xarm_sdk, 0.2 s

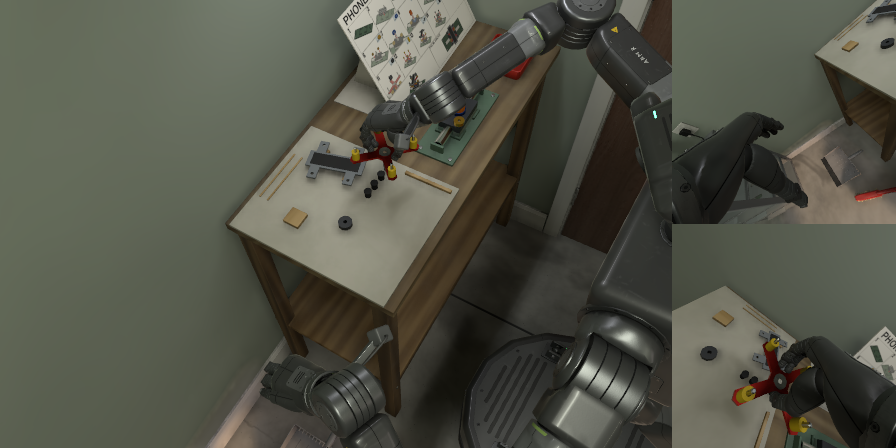R 574 -66 959, 5 0 -100, 100 3 5, 37, tips 15 20 124, 23 72 125, 7 72 125, -10 42 56, -22 42 51. L 396 429 988, 0 0 -100, -100 0 0, 96, tips 15 12 123, 21 -106 124, 4 -106 125, -13 -107 122, -28 -104 102. Base. Camera 114 592 1926, 38 -40 -84, -82 -57 -10
right.set_servo_cartesian([574.2, -66.4, 959.5, 177.3, -0.1, 91.9])
right.set_gripper_position(326)
right.move_thumb(15.1, 20.1, 124.3)
right.move_index(22.9, 72.4, 125.4)
right.move_middle(6.5, 71.6, 125.1)
right.move_ring(-10.4, 42.2, 56.0)
right.move_little(-22.0, 41.7, 50.7)
left.set_servo_cartesian([396.1, 428.8, 987.5, 179.9, -0.1, -90.0])
left.set_gripper_position(850)
left.move_thumb(15.0, 12.0, 123.1)
left.move_index(21.1, -105.6, 124.2)
left.move_middle(4.0, -106.2, 125.3)
left.move_ring(-12.6, -106.9, 121.5)
left.move_little(-28.2, -104.4, 102.2)
base.move(0.0, 0.0, 0.0)

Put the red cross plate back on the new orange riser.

right.set_servo_cartesian([564.2, -127.5, 959.0, 177.6, 0.0, 91.9])
right.set_gripper_position(193)
right.move_thumb(17.0, 38.4, 120.4)
right.move_index(22.2, 63.3, 123.7)
right.move_middle(5.5, 62.4, 122.3)
right.move_ring(-10.6, 42.4, 55.8)
right.move_little(-21.5, 41.7, 50.9)
left.set_servo_cartesian([395.8, 428.8, 987.0, 179.9, 0.0, -90.0])
base.move(0.0, -0.1, 0.0)
